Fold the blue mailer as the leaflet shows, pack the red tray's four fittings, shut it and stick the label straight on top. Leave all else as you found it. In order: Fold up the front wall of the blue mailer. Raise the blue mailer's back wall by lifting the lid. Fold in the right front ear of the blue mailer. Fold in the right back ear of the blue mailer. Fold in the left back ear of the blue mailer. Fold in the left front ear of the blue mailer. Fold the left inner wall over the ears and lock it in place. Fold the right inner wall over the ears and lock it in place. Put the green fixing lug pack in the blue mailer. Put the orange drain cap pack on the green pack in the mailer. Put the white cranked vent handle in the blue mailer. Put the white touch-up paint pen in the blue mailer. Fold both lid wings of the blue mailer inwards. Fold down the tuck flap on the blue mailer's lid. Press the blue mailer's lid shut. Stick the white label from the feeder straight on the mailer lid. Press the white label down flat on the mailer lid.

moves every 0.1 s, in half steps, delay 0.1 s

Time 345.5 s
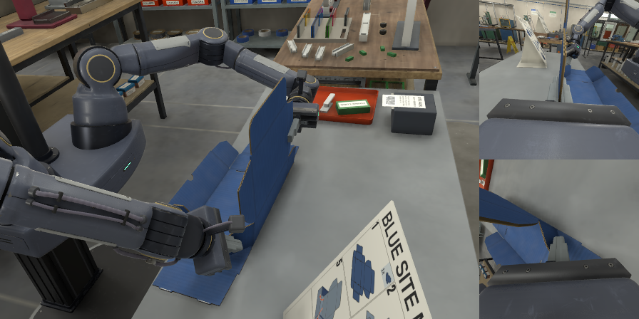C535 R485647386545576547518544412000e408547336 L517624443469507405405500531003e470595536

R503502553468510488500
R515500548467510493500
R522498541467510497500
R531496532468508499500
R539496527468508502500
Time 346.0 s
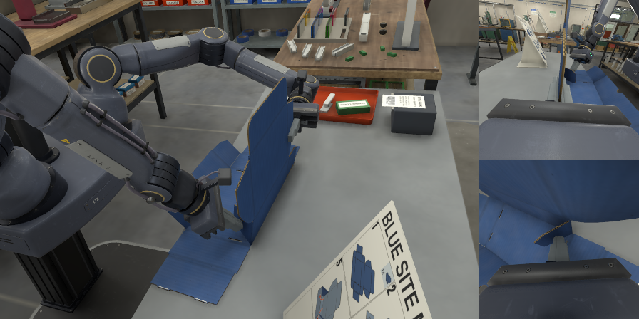C535 R488647399553582520512516402000e423530373 L517624443470507405405500530003e470595536

R544496519471510503500
R545496514474508500500
R536496508480506499500
hold
R486496493502500506500
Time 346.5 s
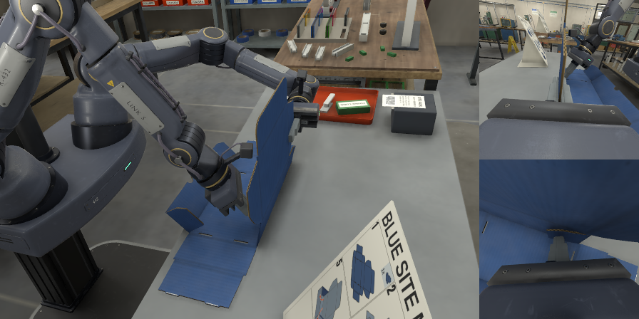C535 R498647403553585497506493400000e427529406 L518624444470507405405500530003e470595536

R443494471509498518500
R425490451509494525500
R436486442506492527500
R456480450501486523500
R473474470494476516500
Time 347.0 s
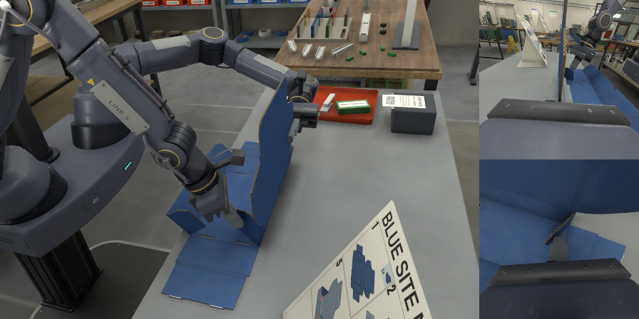C535 R486645394539592503509500400000e422524392 L517624444470507405405500530003e470595536

R483472485490470511500
R487472492490468511500
R488472493490466511500e486490500
R488472493489468509500e487490502
R487472494489468509510e487490499
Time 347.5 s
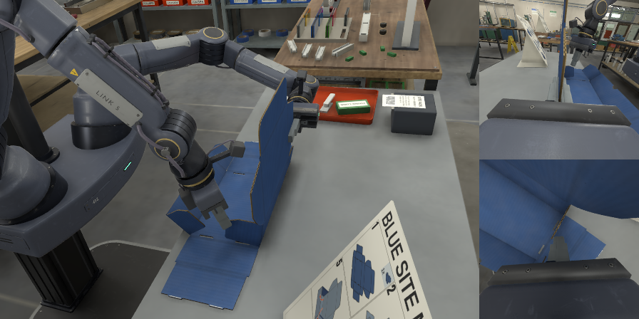C535 R481637390525597505539495408000e415520388 L517624444470507405405500530003e470595536

R488474496489468509506
R489478498491468508511
R488482503493466507500
R487490506493466507525
R488494510492466505500
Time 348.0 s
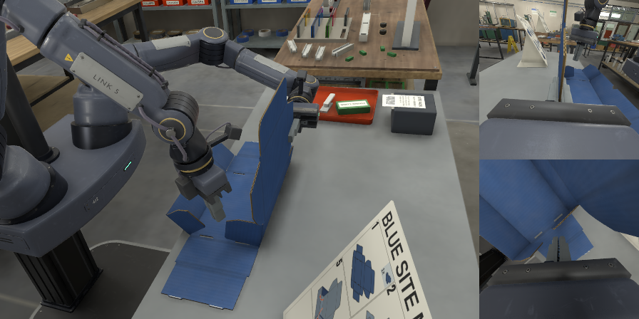C535 R478632389517599503563491423009e413518387 L517624444470507405405500530003e470595536

R487498513493466504517
R487498516494466506500
R485498514493468507516
R487500516493466504500
R487500516494464506516
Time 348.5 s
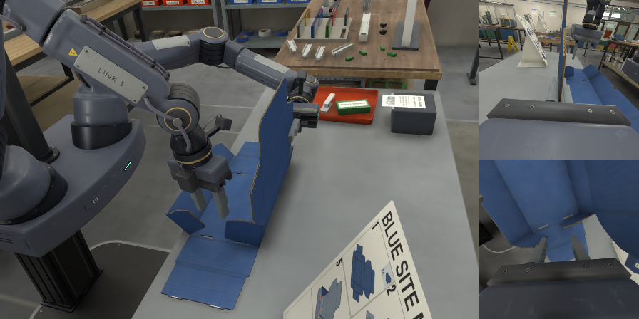C535 R475631393511599500584491447054e413518387 L517624443470507405405500530003e470595536

R487498513494466506500
R490498511495474503500
R493500504498488501500
hold
hold
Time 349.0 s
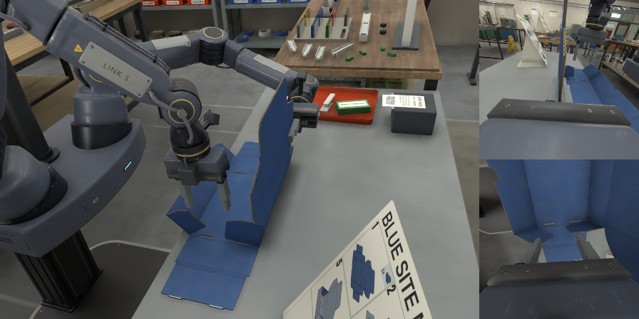C535 R473631396507600498595493470070e413518387 L517624443470508405405500530003e470595536

hold
R485504503500502500500
R469508508
R463510510
R465512509500502500500
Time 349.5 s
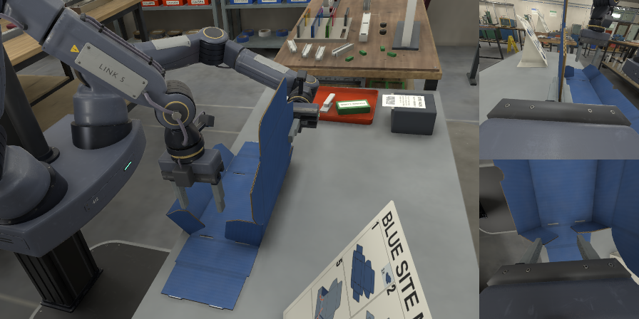C535 R468633398507600498595493470070e411517388 L517624443470508405405500530003e470595536

R476514506
R486512504
R501508497 L497500502
R517506493 L492500503
R525506491 L492500503
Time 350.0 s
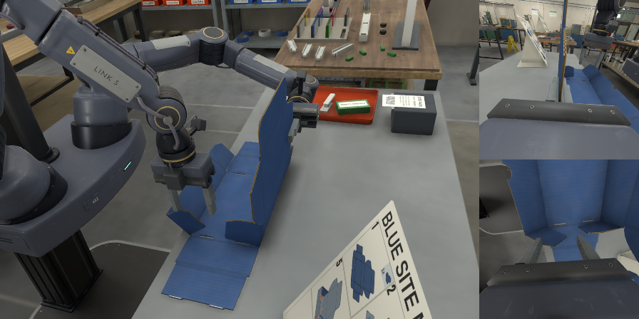C535 R467635398506600498595493469070e412517388 L517624444470507405405500530003e470595536

R526508492 L492500503
R528510491 L491500501
R528510491 L489498502
R526514492 L489498502
R523516492
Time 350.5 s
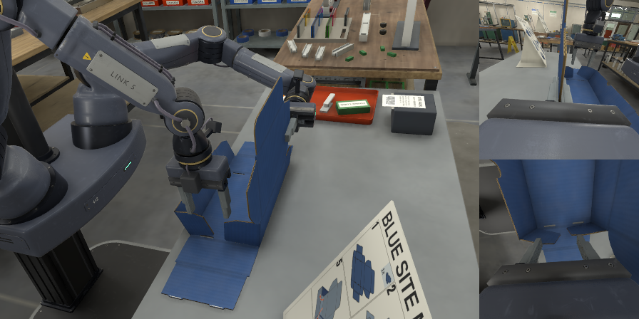C535 R474636396506600498595494469070e416520388 L515624444470507405405500530003e469594538

R521516491 L493498500
R517518493500500500497
R509518496502500503500
R503518501503500505494
R500518500502500506500
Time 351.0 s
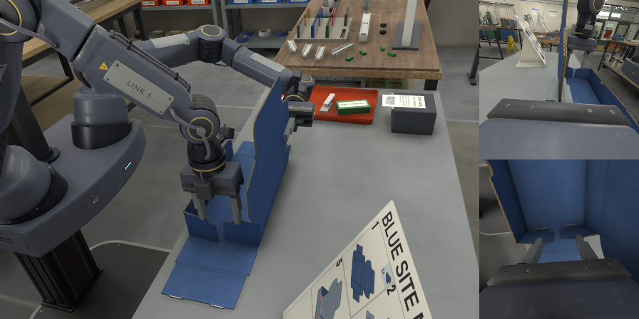C535 R479639395504600499595496469063e422525386 L515624445470508405405500530003e469594539

R500522500503500508500
hold
hold
hold
L501500497502500499538
hold
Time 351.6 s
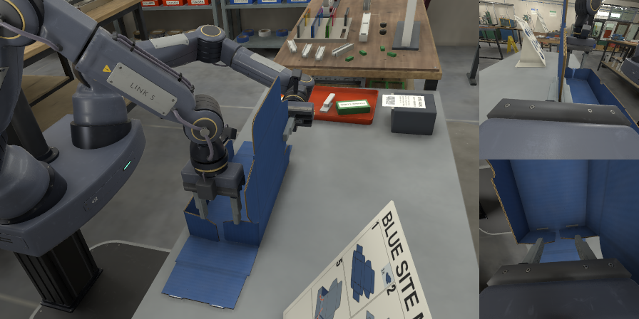C535 R478639395502600500595498469062e423525386 L514624445470508405405500530003e469594538

hold
hold
L499498498
hold
hold
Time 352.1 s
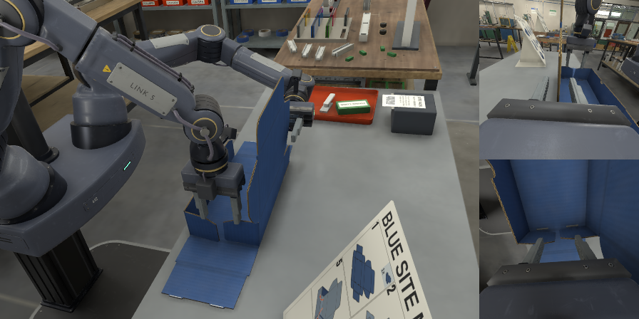C535 R479639395502600500595498469062e423525386 L515624445470508405405500530041e469594538

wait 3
L498498497
L495496496
L495496496
L495496496498498501500
L494496499
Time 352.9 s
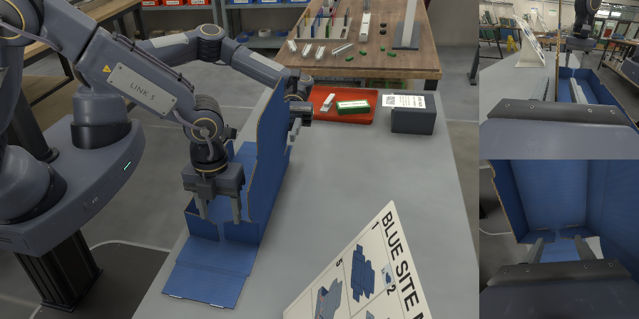C535 R479639395502600500595498469062e423525386 L514623444470508405405500530041e469593539

L496496501
L500494512504500502500
L505494530513498506500
L512496552522494507500
L517496570527494511500
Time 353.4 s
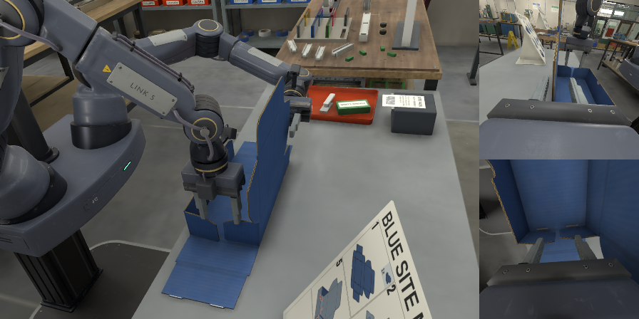C535 R479639395502600500595498469062e423525386 L515622451472515405404494527041e467588542

L523496583532492512500
L524498585534492511500
L522504567533490514491
L519516540530486516500
L514524515528484517482
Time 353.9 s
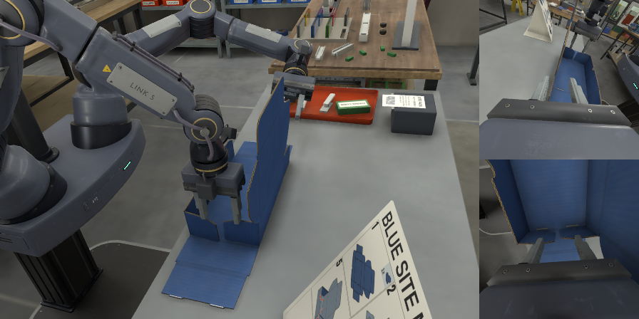C535 R479639395502600500595498469062e423525386 L521624469478538410404476514041e464575544

L514528507528482517500
L513528506530482516474
L513530508530482516500
L515532505530482516494
L516538499527480516500
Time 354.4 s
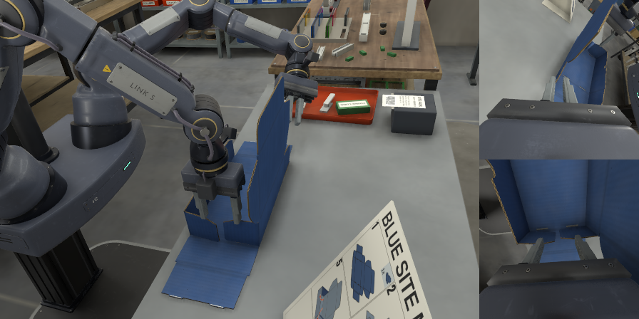C535 R479639395502600500595498469062e423525386 L525632472484558420409460489007e465568540

L519546492528478513493
L520552487527478511500
L515548476524480508500
L503540460516486506500
L484526453509492503500
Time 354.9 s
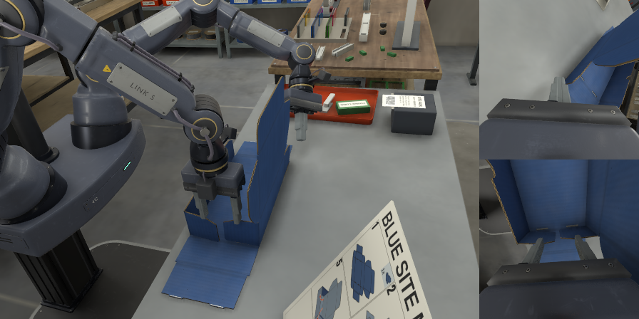C535 R479639395502600500595498469062e422525386 L529644466491573432417457465000e469565532

L469516456
L454506473501496502500e487482513
L439502494501490504500e472472530
Re514514507 L432500506501484502500
L432500499501480497500
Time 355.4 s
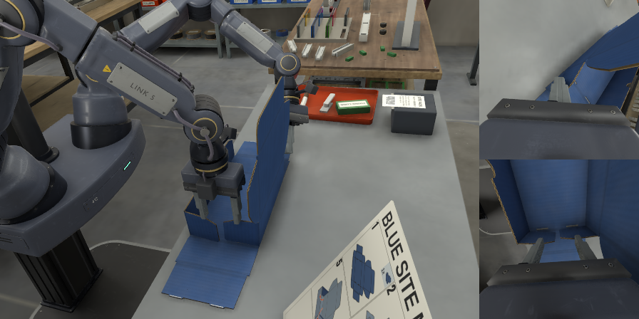C535 R479639395502600500595498469062e422525387 L516647461495574433421456457000e465559536

L437498484502478492500
L444498470506476487500
L453500457512476485500
L464500452515476483500
L477500450520478482500
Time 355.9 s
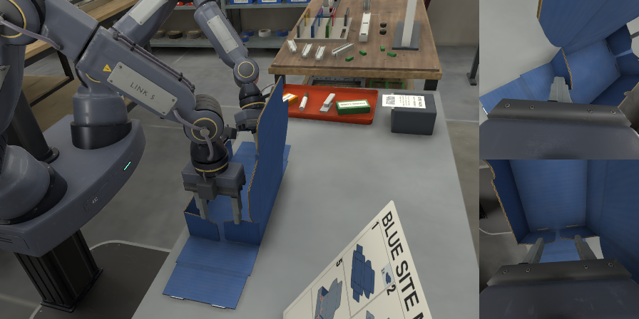C535 R479639395502600500595498469062e423526387 L503647454516577439428467439000e459548535

L491500453522482483500
L499498455522486483500
L509500458523488485500
L518500457525490486500
L524498460525492486500
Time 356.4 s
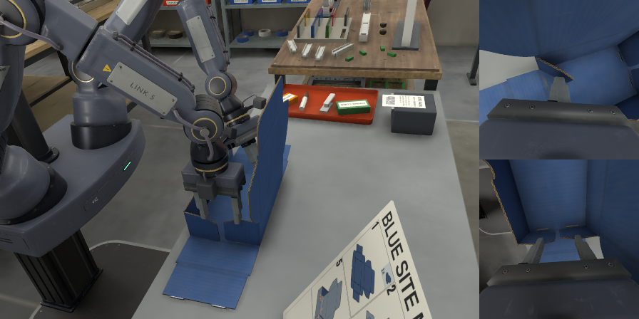C535 R479639395502600500595498469062e423525387 L502647442538584461435494424000e458529495

L527498465521492489500
L511494498516496499500
L478492548511500517500
L467492588509502528500
L480494604510500529500
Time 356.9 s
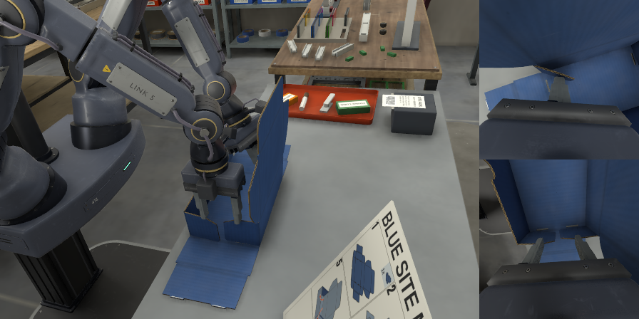C535 R479639395502600500595498469062e422525387 L502646445536589473437502422000e452525480

L488498606510494527500e491488537
L482504605511486524500e491492520
L474510606513482523500e494494513
L467514607515480523500e498498508
L455516592515480523500
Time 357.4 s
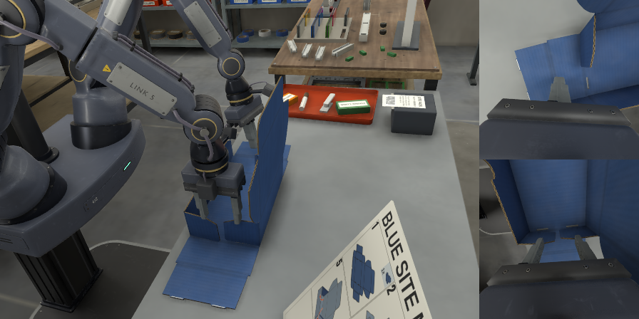C535 R479639395502600500595498469062e423525387 L496647477514598487448496415000e449521491

L441516570515482519500
L426516548513484516500
L416516529512486514500
L426514503509488511500
L446510473506488506500
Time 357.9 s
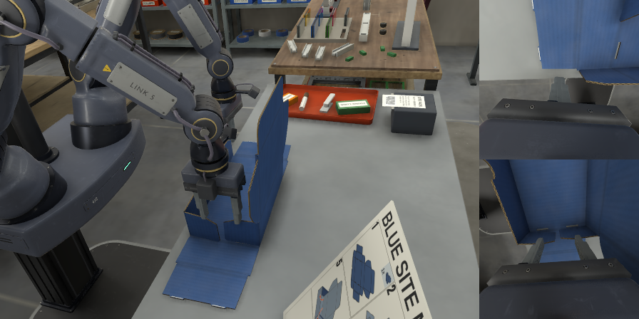C535 R479639395502600500595498469062e423525387 L477651488501600498461499408000e447520487

L467506450502488503500
L481504438501488502500
L507504445500490500500
L538504459
L559504469
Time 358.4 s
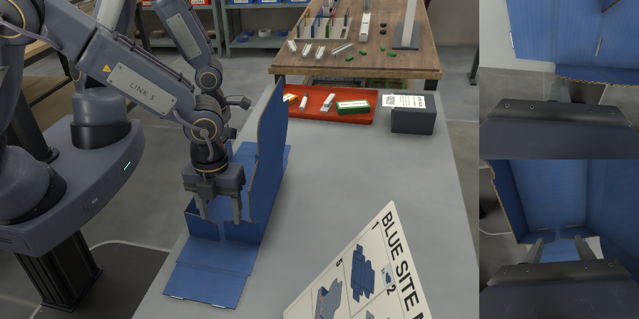C535 R479639395502600500595498469062e423525387 L476653475500600500470500405000e446521476

L562502471
L558500464
L549500454
L534500442
L521500436
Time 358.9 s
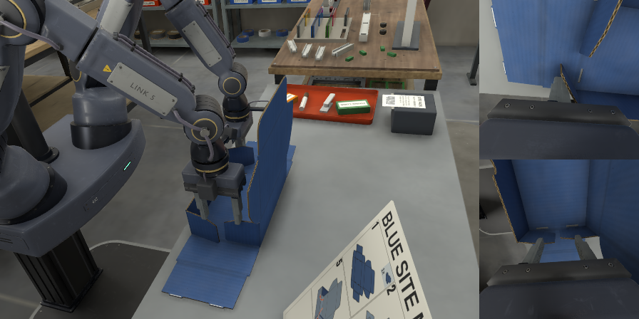C535 R479639395502600500595498469062e423525387 L490653464500600500470500405000e450527468

L505500435
L489502440e484510453
L475504447e479504457
L466504455e478500469
L471502471
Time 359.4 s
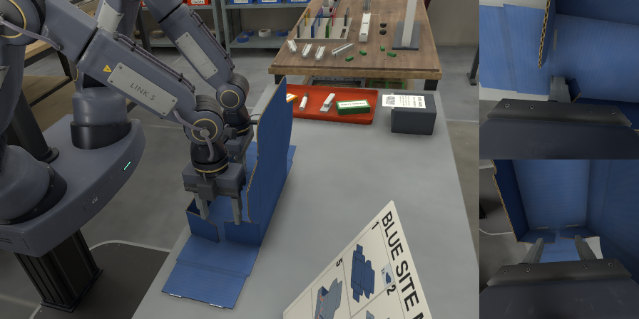C535 R479639395502600500595498469062e423525387 L487654450500600500470500405000e447529459

L485502488
hold
L500500500
hold
hold
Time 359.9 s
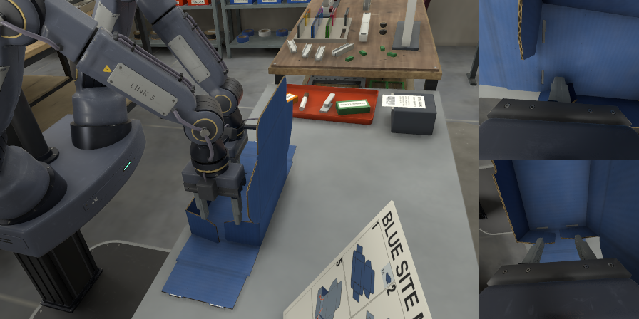C535 R479639395502600500595498469062e423526387 L484654448500600500470500405000e444529456

hold
L500500500
hold
L500500500
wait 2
L483500492
L469502485
L464500485
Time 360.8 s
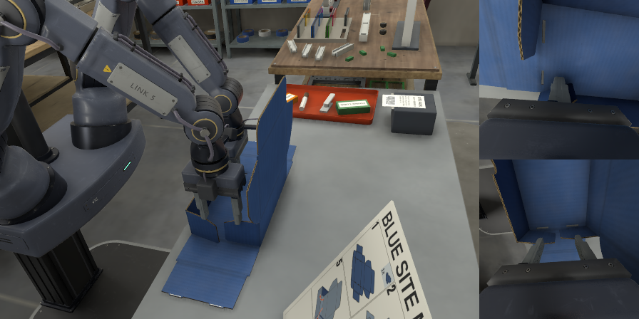C535 R479639395502600500595498469062e423526387 L482654446500600500470500405000e443528455

L472498494
L513494513500506500500
L552488533501514502500
L568480556500518500500
L555476569500516500500
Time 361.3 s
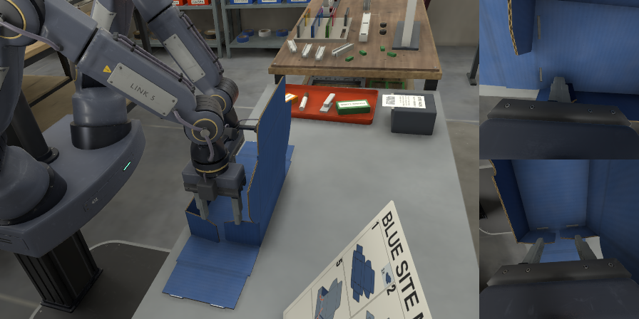C535 R479639395502600500595499469062e423526387 L486653450500600500464500407000e446527461

L544482579500506500500
L539492582500498500500
L538498587500494500500
L538502587500492500500
L539502589502490499500
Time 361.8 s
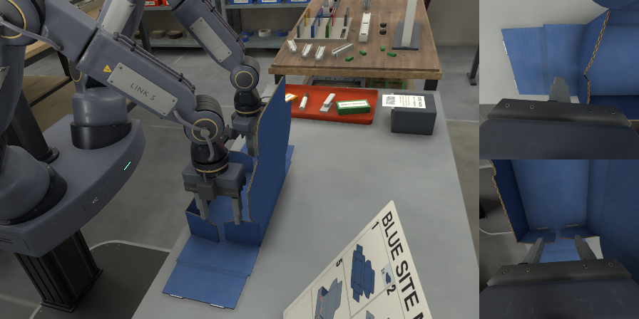C535 R479639395502600500595498469062e423526387 L498650472500600499462499408000e453528476

L536502584502490499500
L537502586500490500500e525516539
L538504583500492500500
L520502549500494500500
L505500516
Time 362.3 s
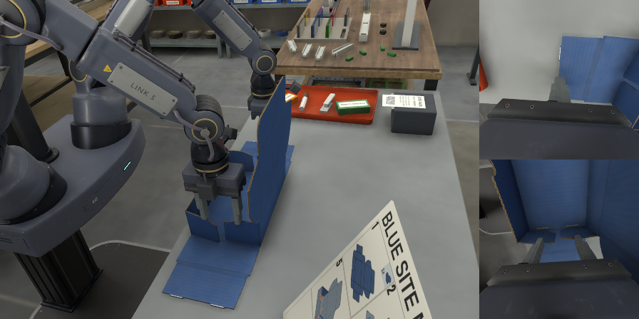C535 R479639395502600500595498469062e423525387 L508651494500600500470500405000e460531486

hold
hold
hold
hold
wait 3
L504518495500502500500
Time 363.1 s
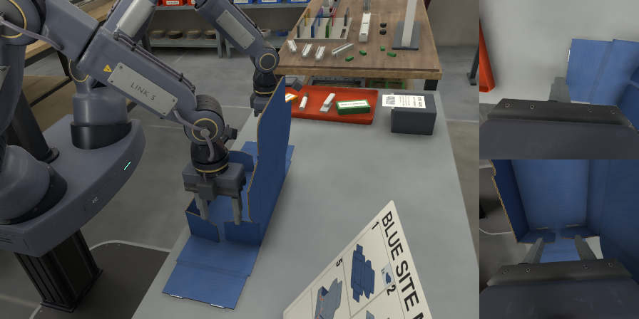C535 R479639395502600500595498469062e423525387 L508651495500600500470500404000e460531486

L507534493
L505530497
L502518496
L498508489
L495500484
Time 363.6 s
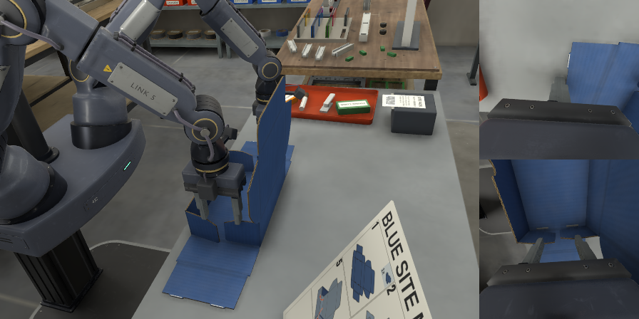C535 R479639395502600500595498469062e423525387 L509657493500600500470500405000e463536485

L494496487491500501500
L497490492482500505500
L496480491471500510500
L497474488464500511500
L495472484462500511500
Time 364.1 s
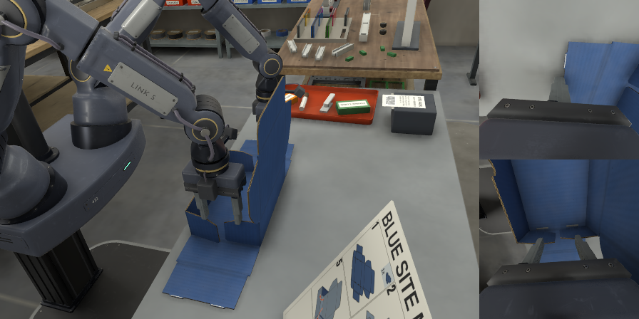C535 R479639395502600500595498469062e423525387 L509655492496599489470488405000e463535492

L493472478462500511500
L492472469464502511500
L490472463466502510500
L487474454476500506500
L482474447486500504500
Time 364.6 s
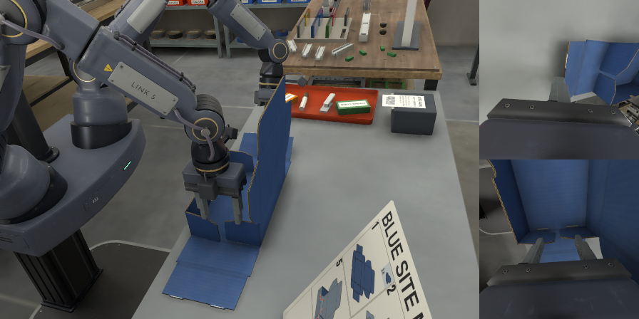C535 R479639395502600500595498469062e423526387 L507647487486589457473454415000e463537507

L481462445502500499500
L483456452512500497500
L489468469511500495500
hold
hold
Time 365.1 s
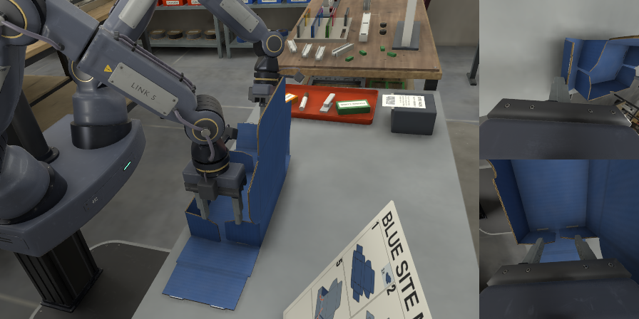C535 R479639395502600500595498469062e423526387 L504639477488591460472458414000e457529502

hold
L497496495503500501510
L492476477515500497500
L486454461528500491538
L485446455536500489500
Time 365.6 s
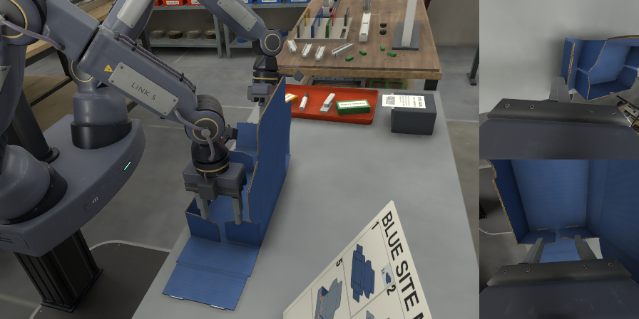C535 R479639395502600500595498469062e423525387 L504637476488592464472462412000e456527500

L488448463537500488540e444460425
L489454464540500488540
L486462461537500488539
L485480455523500492500
L483498449508500497512
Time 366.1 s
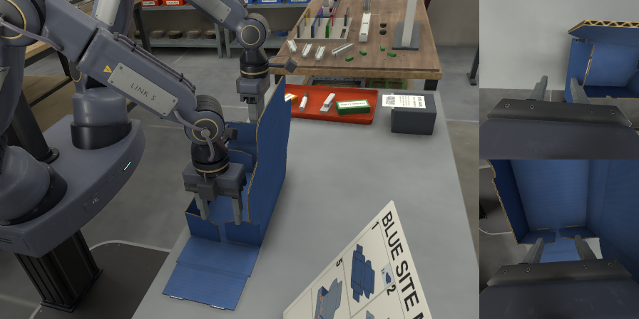C535 R479639395502600500595498469062e423526387 L500625464500600498469498405061e440517478

L484512450
L484522450
L487530454498500497500
L490538459495500492503
L494542466491500487500
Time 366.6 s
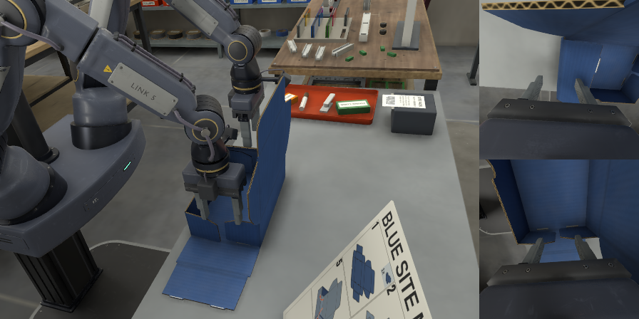C535 R479639395502600500595498469062e423526387 L496630451502600499469500405068e440519471

L500546474490500480500
L505542482489500479500
L506540491489500476500
L511538498491500472500
L511538502495500470494
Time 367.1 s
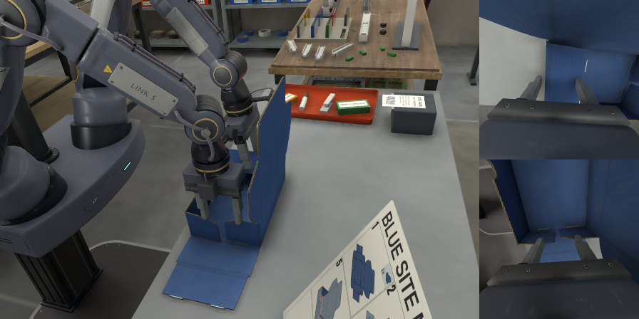C535 R479639395502600500595498469062e423526387 L497640446518598490469496405068e442521469

L514534507498496468500
R493518497 L514532510503494467484
R493508497 L516526513507492467500
R493498497 L516520518511492469481
R494496499 L511508517506494480500
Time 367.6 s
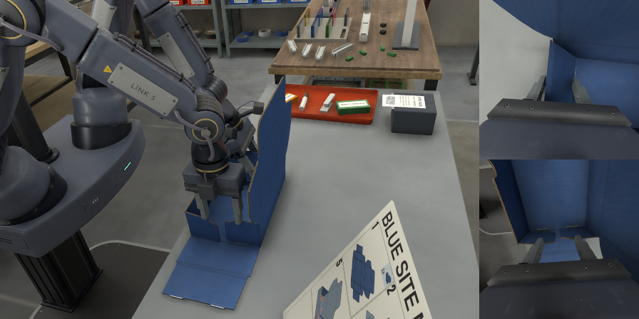C535 R479639395501600500595499469064e422525387 L501650448548587492473506404046e441528454

L505500511500498493490
R499496503 L501498509496502501487
L500500507494504502490
L502500506492506503490
L501500504493506504490
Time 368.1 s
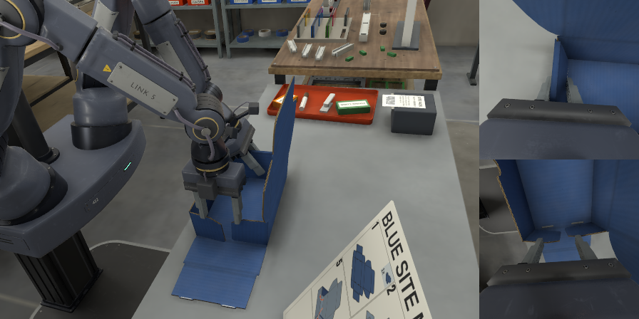C535 R479638395500600500595500469064e422525387 L502650451553584490473505404026e444527459

R498500501 L499500506493506504490
L498500504492508503491
L499500503497506502492
L498500501500502500494
L496500498500502500494
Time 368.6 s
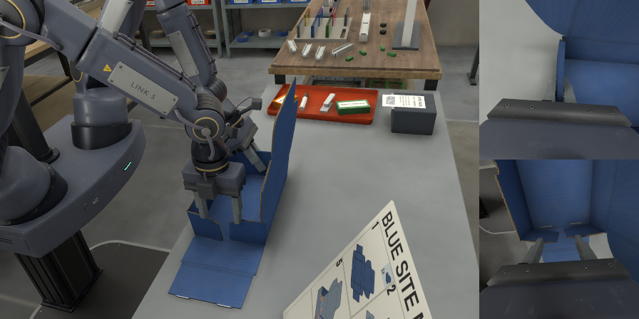C535 R479638395500600500595500469063e422525387 L503650452550585481469497405011e450526471

L496500498498504501495
L496500498498504501495
hold
hold
hold
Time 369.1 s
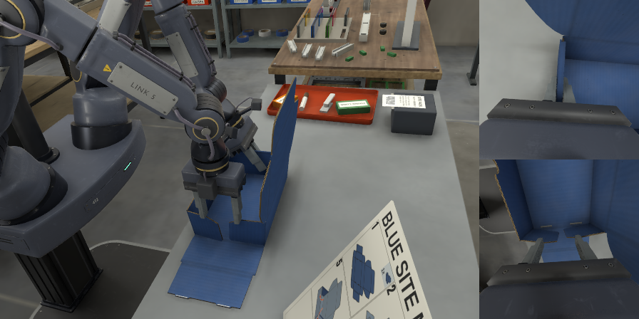C535 R479638395500600500595500469063e422525387 L503650452550584482469498405010e449526470

hold
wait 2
L495504496500502500505
L496508498503500501500
L496518498
L497530499
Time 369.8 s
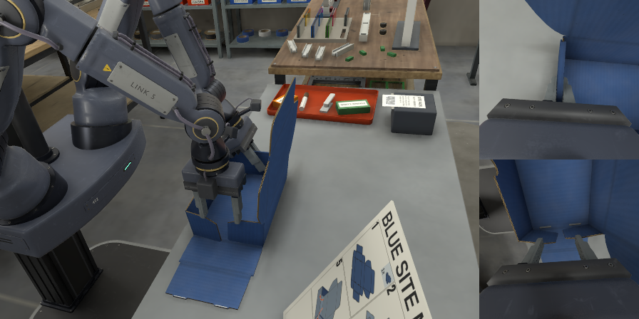C535 R479638395500600500595500469064e422525387 L503650452551584484469500405009e449526468

L497540499
L498540501
L500534500
L500530500499500498514
L502522499
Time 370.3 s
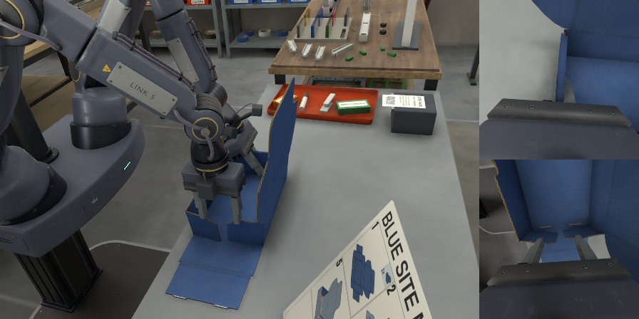C535 R478638395500600500595500469064e423525387 L502653452549586485470500405010e451529467

L503510501
L500502500501500502500
L495488503505500516500
L492462503508500523500
L488440503510500529500
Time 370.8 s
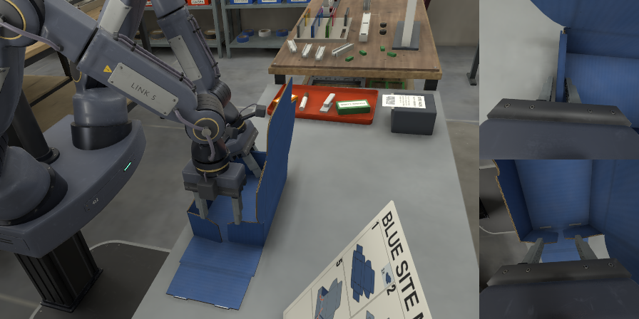C535 R479639395500600500595500469064e422526387 L501652452539591487469500405024e448525469

L486428504509500532500
L486428504510500534495
L486442504511500536500
L486460504510500534500
L488482503506500524495
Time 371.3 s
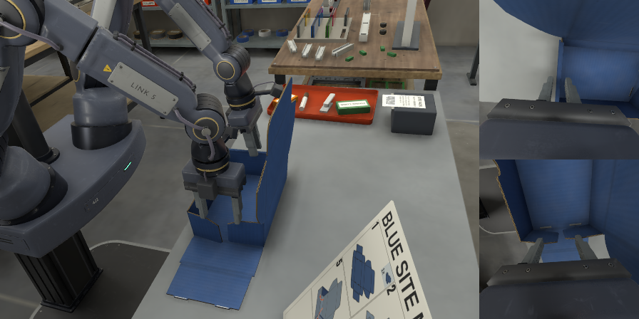C535 R479638395500600500595500469064e422525387 L498635453509600497469500405019e442520474

L491498501504500514500
L496504501503500505496
L497508499
L500510500499500498497
L498514501
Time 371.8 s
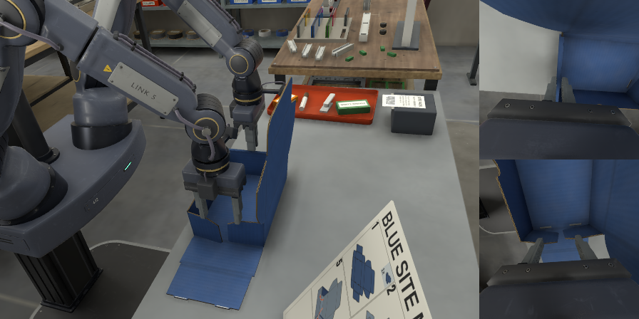C535 R479638395500600500595500469064e422525387 L496635453500600500469500405004e444521472

L498520501500500500497
L497524499
L499524498
L497530499
L497532499
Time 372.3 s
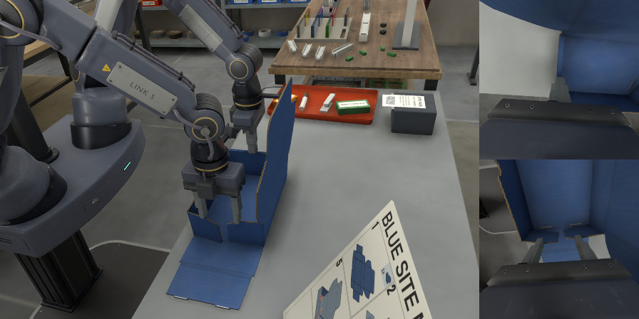C535 R478638395500600500595500469064e422525387 L496638453500600500469500405000e446522472

hold
hold
R507488493500502500500 L498522501
R510480479500504500500 L498516501
R496486450500512500500 L497514499
